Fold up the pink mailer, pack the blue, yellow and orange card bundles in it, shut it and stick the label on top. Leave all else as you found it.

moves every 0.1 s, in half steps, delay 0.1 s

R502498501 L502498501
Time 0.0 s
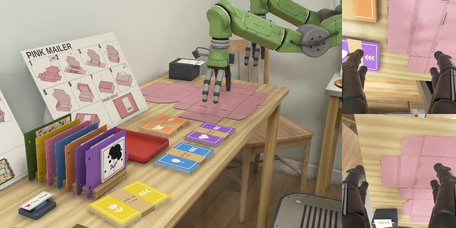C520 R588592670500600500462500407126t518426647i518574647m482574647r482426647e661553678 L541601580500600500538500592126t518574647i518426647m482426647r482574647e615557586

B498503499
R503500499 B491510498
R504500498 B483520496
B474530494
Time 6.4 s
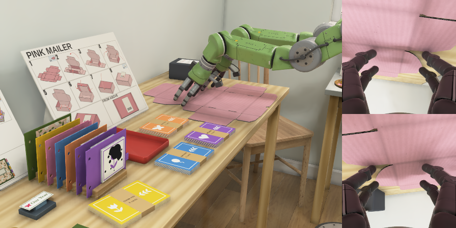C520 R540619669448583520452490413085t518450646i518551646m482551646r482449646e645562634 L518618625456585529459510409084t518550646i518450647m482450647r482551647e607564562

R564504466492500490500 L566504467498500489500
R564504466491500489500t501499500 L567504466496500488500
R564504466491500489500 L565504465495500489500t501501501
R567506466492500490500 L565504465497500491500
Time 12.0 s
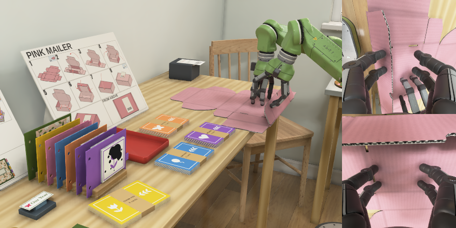C520 R590621631499600500454500411075t519455646i518546646m482546647r482455646e666566622 L586609590469594516417465542050t519535647i518469646m482469646r482535647e654579528

L509520424512504501500i500498501m500498501
Rr500502501 L489526434512506489500i500496501m500496501
L473530443515508479500i500495501m500495501
Rr500501501 L460524466510508478500
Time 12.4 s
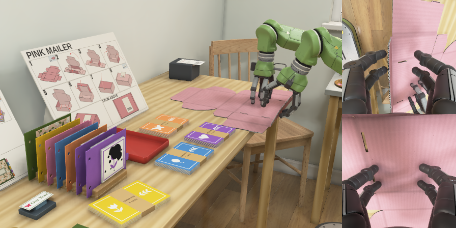C520 R590621631499600500454500411075t519455646i518545646m482546647r482455646e666566622 L589612574468592524418461541051t519535647i518468646m482468646r482535647e669578518

L451510498503504485500i500498500m500498500
L448498523495502487500
L449494535491500482500
L457492546489500478500
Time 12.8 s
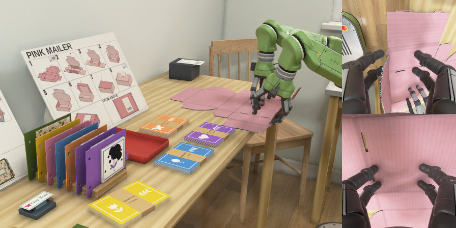C520 R590621631499600500454500411075t519455646i518545646m482546647r482455646e666566622 L581615572482594529415470543054t519535647i518465647m482464647r482535647e660579527

L469494556489500478500
L485496560490500483500m500503500
Ri500506501 L501498559492498487500m500504500
L516500555494498491500
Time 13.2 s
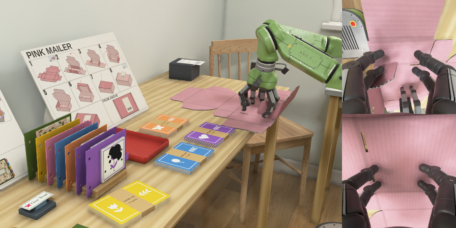C520 R590621631499600500454500411075t519455646i518545646m482546647r482454646e666566622 L575614582496598521412487545054t519535647i518465647m482462647r482535647e642576535

L529504549
L541510540501500498500m500503499
L548514528
L540514515
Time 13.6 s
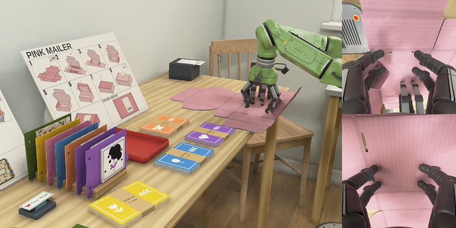C520 R590621631499600500454500411075t519455646i518545646m482546647r482455646e666566622 L580615592500598519411491545054t519535647i518465647m482466647r482535647e641575538

L522508507m500499500
Lm500498500
Ri500506501 Lm500497501
Rr500501502
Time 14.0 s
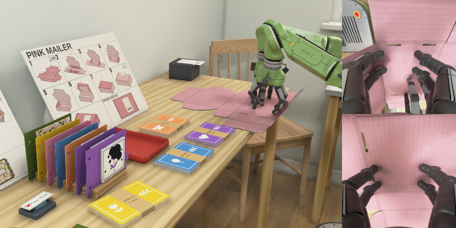C520 R590621631499600500454500411075t519455646i518545646m482546647r482455646e666566622 L586616594500598519411491545054t519535647i518465647m482468646r482535647e644576537

L496490502t500505500i500495500m500491501r500505500
L493472503t500508500i500492500m500488500r500508500
R504514501 L489448505m500487500r500507500e484488513
R504496501 L491424506m500490499
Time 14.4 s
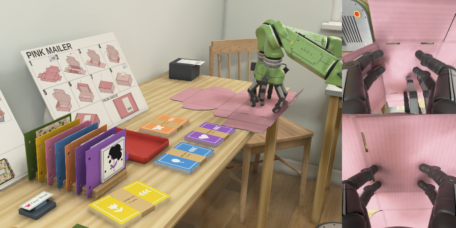C520 R590621631499600501454500411075t519455646i518545646m482546647r482455647e666566622 L585614594500598519411491545062t519539647i518461647m482461647r482539647e643575537

R522488489i500506501r500500501 L482426490502486494500
R556488471i500501500 L473452458504460483500m500501500
R565502465i500496500r500499499 L464474446507440476500m500504500
R539526478i500495499 L454486461509432472500
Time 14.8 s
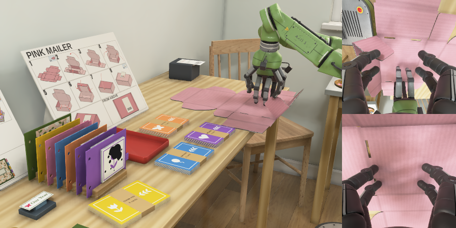C520 R592620630500600500454500411080t519455646i518551647m482546647r482455648e671567621 L582601593501598520408493538070t519543647i518457647m482452646r482542647e639569539

R510532492 L440496485510430471500m500503500
R501526503i500497499r500500499 L430502503509430470500m500502500
R502526504502500504500i500497501 L427506511508430471500
R505524503508500513500r500502500 L428504514508430474500
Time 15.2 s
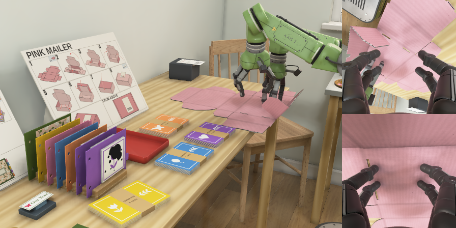C520 R599621626498600501454500411076t519455646i518547646m482545646r482453646e676569620 L570599587510594531403516484070t519543647i518457647m482456646r482543647e631563539

R508524503513500521500t500500501r500503501 L431504513508430474500
R508524503515500527500i500497502 L432504511509430472500
R506524502513500521500 L433514513509436477500
R502524504508500510500i500496502r500504501 L439532514506448480500
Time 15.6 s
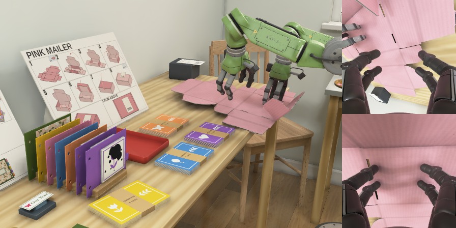C520 R600621626484598508455499411077t519455646i518547646m482545646r482453646e685572619 L556599589511590543428537441070t519543647i518457647m482457646r482543647e620559540

Ri500496502 L447556517505464486500
L456580518502480494500
Ri500495502r500505502 L474572524500492500500
Rt499499501m500501501 L499540530
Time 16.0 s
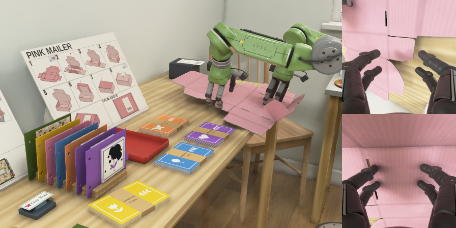C520 R600621625479597510455499411076t519455646i518547646m482545646r482453646e688573618 L545609592509587548452546426070t519543647i518457647m482457646r482543647e612560541

Rr500506502 L513512538
R500526507i500495502r500506501 L519502540
R500526507499500497500t499500500i500495501m500499499r500504500 L516494533498498503500
R500526507499500494500t500505499i500490500m500492499r500509499 L511484520493498503500
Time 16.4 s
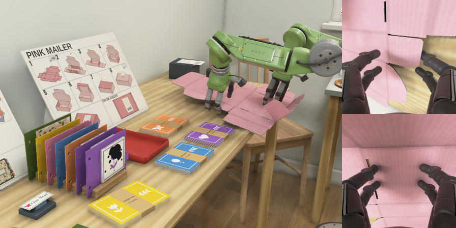C520 R600621625479597510454500411076t518454647i518546646m482546647r482453647e688573618 L546614599508587548452546425071t519544647i518457647m482457646r482543647e613562543

R498526506497500491500t500510499i500483499m500485498r500515499 L510474517486498503500t499497500
R497526508496500488500t500513499i500480499m500482499r500520499 L513472523481498504500t499495500
R499526509493500485500t500509500i500485500m500490500r500515500 L515476535478496504500
R500526507491500484500t500504500i500490500m500501500r500507500 L517486543476496503500t500495499
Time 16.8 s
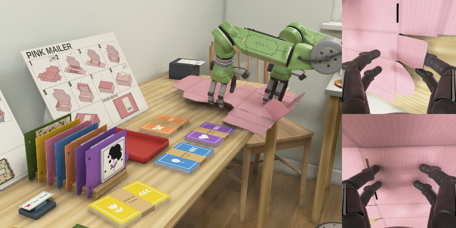C520 R599621625485599507454500411070t518458646i518544646m482534646r482458646e684572619 L548609602505591541452538421072t518545647i518457647m482457646r482543647e615560546

R501526506492500483500t500499501i500497501m500507501r500500501 L517496553476498503500
R501526503492500483500t500497501i500500501m500509501r500497501 L518508556477498501500
R502526504495500487500t500496500i500502501m500509501r500496501 L518512556482498502500
R505524503497500493500t500496500i500503501m500509501r500495501 L522512553488500504500e504500534
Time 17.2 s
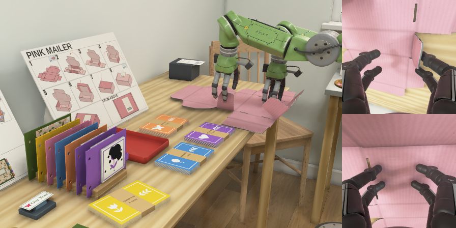C520 R599621626497600502454500411062t519461646i518539645m482533646r482463646e677569620 L552608611502597525454523414069t518542646i518457647m482457646r482543647e614557554

Ri500504501m500509501r500495501 L525516549491500506500t500499500
Rt500497500m500510501r500494501 L524526543492500504500t500499501
Rt500496501i500505501 L518534537492498504500
Rr500493501 L515542532492498504500
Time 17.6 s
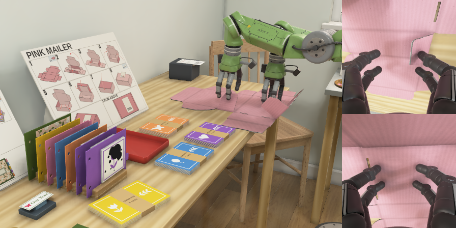C520 R599622626499600501454500411064t519460646i518539645m482535646r482463646e675569620 L556611620499598518453515413069t518542646i518457647m482457646r482543647e615557561

R506524502499500497500m500507501 L510536521495500504500
Lt501500500
hold
Rm500507501 L500504500
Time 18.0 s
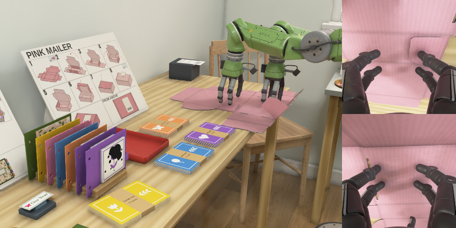C520 R599622626499600500454500411064t519459646i518539645m482538646r482463646e675569620 L558618626497599512454510412069t518542647i518457647m482457646r482543647e616557565

hold
L503492499
L507468497
L522458486498500499500t499503500i500497500m500498500r500503500
Rr500493501 L546470468489500498500t499504500
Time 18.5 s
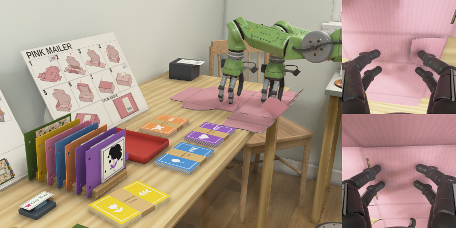C520 R599622626499600500454500411064t519459646i518539645m482538646r482462646e675569620 L559615625497599513453510412069t519542647i518457647m482457646r482543647e616557564

R506500502t500495500i500506501e504492501 L564486456483498496500i500498500e522504489
R506460502t500493500i500508501m500510501r500490501 L569494455483498496500t500501500
R517422514500482500500t500504500i500495500m500495500r500506500 L572500455488500497500m500499500
R544408535502454501500t500515499i500479498m500478497r500522497 L577508455491500496500
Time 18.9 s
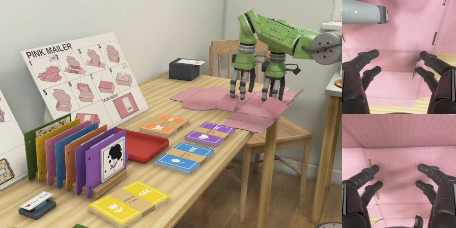C520 R599619627500600500454500411073t519455646i518544646m482543647r482456647e675567620 L570611618498600504454503411075t518546647i518455647m482455646r482545647e624558560

R568422546503432502500t500502500i500498500m500498500r500502500 L578514457
R577444540505424503500t500502500i500500501m500501500r500499500 L579520459
R580468525511424505500 L561530471
R583490510517424511500 L529542486
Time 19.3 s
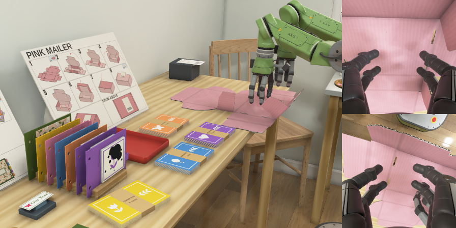C520 R611603634497600501494501400060t519461646i518537646m482536646r482464646e686560620 L586614609499600501454500411075t518546647i518455647m482455646r482545647e636562550

R584504501520424514500e618520476 L508546496e502508497
R586510498519426515500 L500540500
R589510498519426515500 L501526498
R589510498519426515500 L502522497
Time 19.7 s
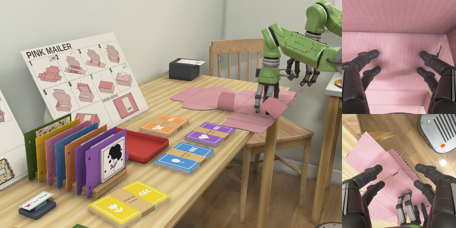C520 R628602636484598509546515413060t519462646i518538647m482538646r482462646e710562615 L589621608500600501454500411075t518546647i518455646m482455646r482546646e638564548

R580520499517432514500e572496472 Le500518500
R568534500515440513500 Li500499501r500499501
R549562499512456511500
R526596498505478506500 Lr500498501
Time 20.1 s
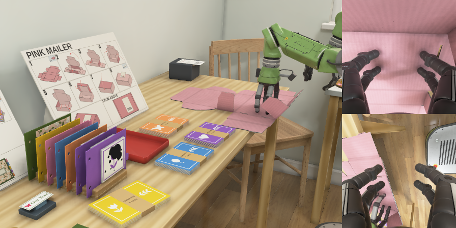C520 R645606636469595509579531448060t519462646i518538647m482538646r482462646e734562604 L590621608499600501454500411075t518546647i518455646m482455646r482547646e638565548

R507592500502492501500 Lt500499500i500498501m500498501
R501552503
Re502544501
Re503534502
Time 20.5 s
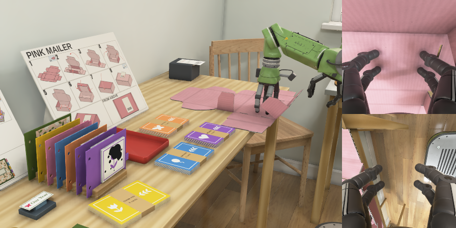C520 R648622635465593508584535457060t519462646i518538647m482538646r482462646e739563598 L590621608499600501454501411075t518546647i518455646m482455646r482546646e638565548

Re503534502 Li500498501r500497501
Re503534502
Lm500498500r500497502
R496502502 Li500497501
Re501536503 L502522497
Re501536503 Lm500498500
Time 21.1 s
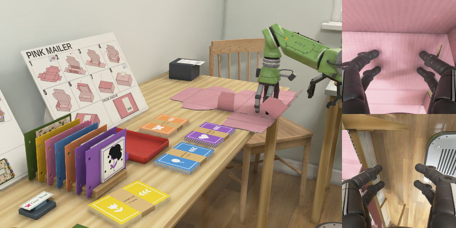C520 R648622635465593508583535457060t519462646i518538647m482538646r482462646e739563598 L589621608499600501454501411074t518545647i518455646m482455647r482546646e638565548

Re498534503
Re498534503
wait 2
R470508516t500497500i500503499m500503500r500497500e471530514 Le502504497
R442512528499500497500t500492500i500508499m500508500r500492500 Lr500497501
R433498531495500489500t500486500i500514500m500514500r500486500
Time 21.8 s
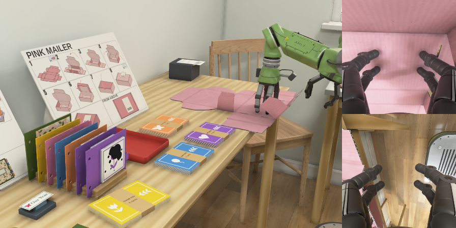C520 R644623637465593508583535457063t519461646i518539647m482539646r482461646e737565599 L589621608499600501454500411074t518545647i518455646m482454647r482546647e638565548

R437476525489500480500t500488500r500485500 Lm500501500
R437468510487500477500i500508500m500508500r500486500 Li500496502
R436468495487500477500t500499500i500501500m500501500r500492500
R437476479490500479500r500495499
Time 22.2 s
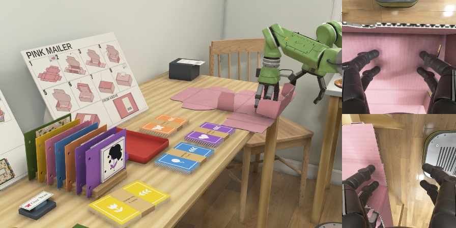C520 R634620641476597503587523455087t519448647i518551647m482551646r482449647e717573609 L589621608499600501454500411074t518545647i518455646m482454647r482546647e638565548

R440484467492500483500t500505500i500498500m500497500r500499499 Li500496501
R450494456495500489500t500505500i500495500m500496500r500503500
R461502451t500505500m500495500r500507500
R476508447t500502500i500495500m500495500r500506500
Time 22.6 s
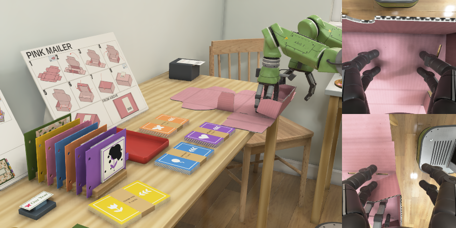C520 R622616635488599498588510454082t519452647i518550647m482549646r482446646e702573617 L589621608500600501454501411074t518545647i518455647m482454647r482546647e638565548

R489510449t500504500i500493500m500493500r500501500 Li500496501r500497501
R491508467t500508500i500489500m500489500r500498500
R485504490t500508500i500488500m500488500
R482504502t500507500i500488500m500488500
